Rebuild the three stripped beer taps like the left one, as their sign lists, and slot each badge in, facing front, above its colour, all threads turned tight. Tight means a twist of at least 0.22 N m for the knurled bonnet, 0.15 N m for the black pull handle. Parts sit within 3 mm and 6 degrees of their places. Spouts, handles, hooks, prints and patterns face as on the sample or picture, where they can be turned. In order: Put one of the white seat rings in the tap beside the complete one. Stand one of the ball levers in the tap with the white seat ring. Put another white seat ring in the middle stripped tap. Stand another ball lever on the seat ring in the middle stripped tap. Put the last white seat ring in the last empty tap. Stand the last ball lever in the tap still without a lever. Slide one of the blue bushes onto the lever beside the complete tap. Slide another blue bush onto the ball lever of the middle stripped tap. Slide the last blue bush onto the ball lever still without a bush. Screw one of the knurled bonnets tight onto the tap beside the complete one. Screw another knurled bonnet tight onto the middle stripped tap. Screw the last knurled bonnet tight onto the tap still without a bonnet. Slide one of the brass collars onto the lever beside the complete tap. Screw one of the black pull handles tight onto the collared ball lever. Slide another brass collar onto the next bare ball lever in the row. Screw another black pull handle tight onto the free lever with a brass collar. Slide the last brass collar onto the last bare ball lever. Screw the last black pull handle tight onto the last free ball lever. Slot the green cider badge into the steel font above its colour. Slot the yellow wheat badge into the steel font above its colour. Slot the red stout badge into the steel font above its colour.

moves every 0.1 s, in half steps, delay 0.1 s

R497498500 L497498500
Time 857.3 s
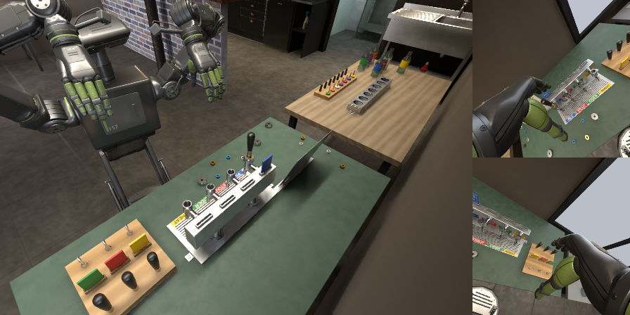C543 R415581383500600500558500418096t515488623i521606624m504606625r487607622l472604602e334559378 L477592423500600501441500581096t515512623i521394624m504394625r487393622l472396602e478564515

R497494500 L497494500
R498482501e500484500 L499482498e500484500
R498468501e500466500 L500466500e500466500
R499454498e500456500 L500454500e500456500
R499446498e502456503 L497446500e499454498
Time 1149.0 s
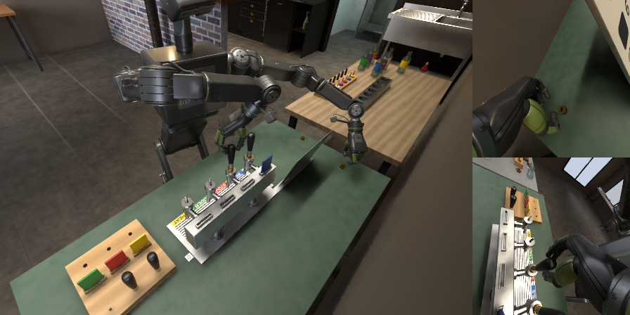C543 R500629396500600500404500470030t514524624i524569625m506569625r490541558l478541552e456567383 L634685444500600500494500600018t517476607i517430608m506456574r490460566l479461560e580616515

R496498501499390498500l500499502e474412538
R494496499498390501500r500501504l500500502e462432522
R494498499500390503500r500501504
R496498501501390502500t500505500i500495500m500495500r500500504l501499504
R497498500502390499500
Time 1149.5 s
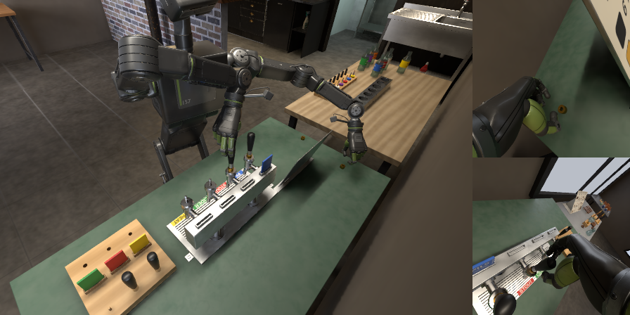C543 R500629397500600500478500402035t515522624i524572625m506572625r490541564l478540557e446553386 L634684445500600500494500600018t517476607i517430608m506456574r490460566l479461560e580616515

R496498501502392499500i500495500m500495500
R497496502499390498500t500503500i500495500m500495500
R497496502499406498500t500503500i500495500m500495500
R496498501500484500500t500501500i500499500m500495500
R498500501500566500500t500504499i499496499m500498499
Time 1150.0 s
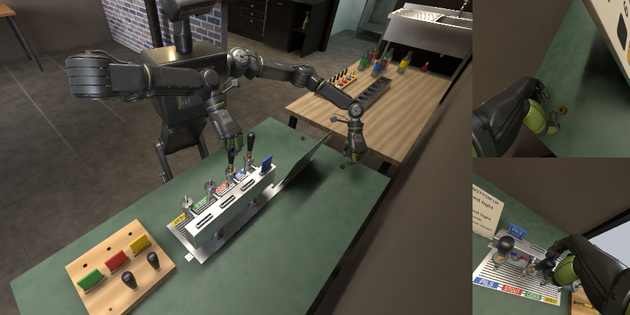C543 R500628396500600500563500422023t515527624i525566626m506565626r490540566l479539559e424558373 L634684444500600500494500600018t517476607i517430608m506456574r490460566l479461560e580616515

R500500503498604501500t501511497i498493497m500496497r500500497l500501498e600472546
R500500503500612500500t502517495i498490497m500494496l501500497
R497498500500614500500t504515496r500500497l501500497
R497498500500612500500t505515496m500492497r500500497l501501497
R497498500498612501500r500500497l500500497e566512535
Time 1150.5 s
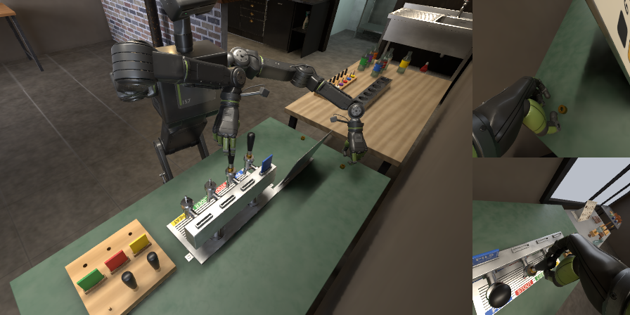C543 R500629397500600501473501404021t513529624i524565625m506564625r490540563l479539556e444555383 L634685445500600500494500600018t517476607i517430608m506456574r490460566l479461560e580616515

R497496500500612500500m500493498r500500497l500500498e551538511
R499496498500612500500r500500497l500500498e538570483
R498498497501612502500t503512497i499493498m500495498
R496498498500614500500t501504499i500497499m500498499r500500501l501500500
R497496500498596501500t500499500i500501500m500501500l500500501
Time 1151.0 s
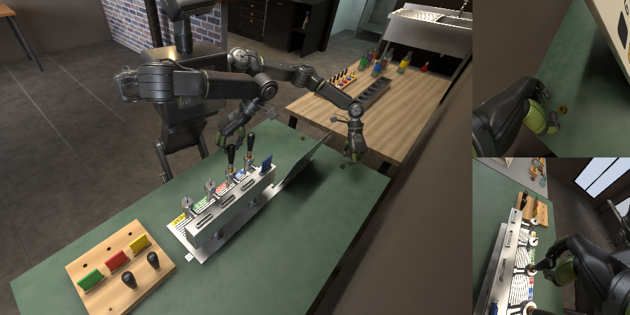C543 R500629397500600500401500485022t514528624i524565625m506564625r491540559l479539553e456567383 L634685444500600500494500600018t517476607i517430608m506456574r490460566l479461560e580616515

R496498498500520500500t500497500i500503500m500503500
R496498498502436499500t501495500i500505500m500505500
R496496501500396500500t502495500i500505500m500507500r500500502l500500502e499482508
R497498502500390500500r499501504l500500504e490446523
R497498502500390500500e474418535
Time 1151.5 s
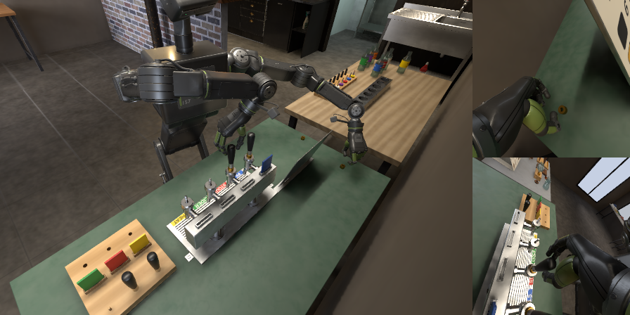C543 R500629397500600500413500451033t514522624i524571625m506571625r491540561l479539555e455566383 L634684444500600500494500600018t517476607i517430608m506456574r490460566l479461560e580616515

R496498501500390500500r500500503l500500503e462436520
R494498499500390500500r500500502
R494498499500390500500t500504501i500495500m500495500r500500502l500500502
R496498501500390500500
R497498500500390500500t500504500i500495500m500495500
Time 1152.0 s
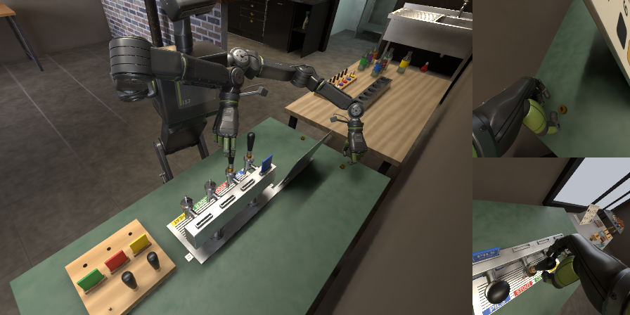C543 R500629397500600500499500400031t515523624i524569625m506570625r490540566l478539560e443553384 L634684444500600500494500600018t517476607i517430608m506456574r490460566l479461560e580616515

R498496501502390499500t500505500i500495500m500495500
R497498502500406497500t500505500i500495500m500495500l501500500
R496498501499484498500t500505500i499500500m500498500
R497500502500566500500t500504499i499497499m500498499
R500500503501606502500t500510497i498492498m500496498r500500498l500500498e600474546
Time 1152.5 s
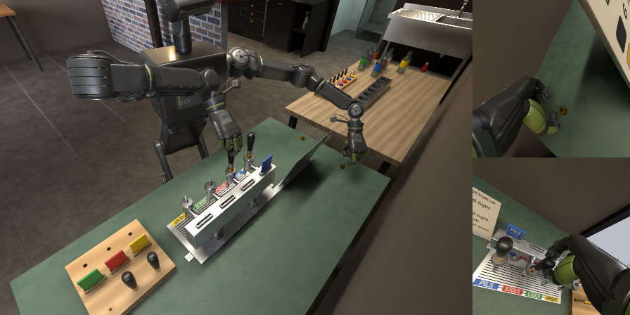C543 R500629396500600500553500415023t515528625i524567626m506565626r490541566l479539560e425558374 L634684444500600500494500600018t517476607i517430608m506456574r490460566l479461560e580616515

R498498501500612500500t501515495i498489497m500493497r500500497l500500497
R497498500498612501500t503516495m500492497r500500497
R496498498500612500500r500500497l501500497
R496498501500612500500t504516495r500500497
R497498500500612500500r500500497l501501498e552542508
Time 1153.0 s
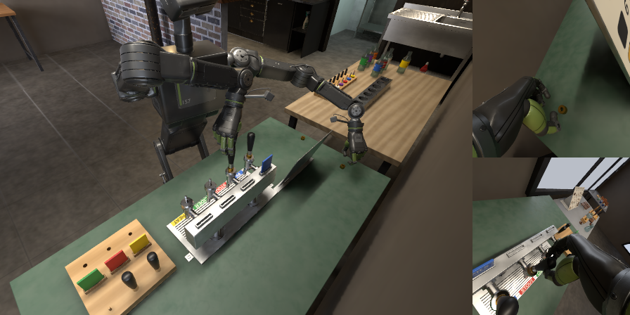C543 R500629397501600500453500412021t514529624i524565626m506564625r490540562l479539556e448555384 L634685444500600500494500600018t517476607i517430608m506456574r490460566l479461560e580616515

R497496500500612500500r500500497l500500498e539568485
R497496500501610502500t502512497i499492498m500495498
R496498498501610502500t501504499i500497499m500498499r500500501l500499500
R496498501500602500500t500499500i500501500m500501500l500500501
R496496501499562498500t501497500i500504500m500503500e498502497
